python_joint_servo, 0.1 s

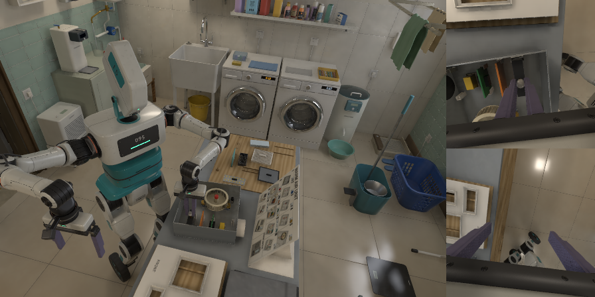R joints 142 58 -129 86 -66 100 -104, 449 -409 270, 0 0 -100, -82 -58 0, 128. L joints 88 17 -83 89 -92 96 20, 464 32 104, 0 0 -100, -79 -62 0, 17. Torso joints 362. Base. Camera 1095 -477 1105, -53 58 -61, 70 71 7
right.servo_j([2.484, 1.016, -2.245, 1.503, -1.150, 1.744, -1.823])
right.gripper.move(0.128)
left.servo_j([1.533, 0.289, -1.441, 1.553, -1.612, 1.684, 0.353])
left.gripper.move(0.017)
torso.move(0.362)
base.move(0.000, 0.000, 0.000)

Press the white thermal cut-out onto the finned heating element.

left.servo_j([1.531, 0.289, -1.442, 1.553, -1.613, 1.682, 0.353])
left.gripper.move(0.000)
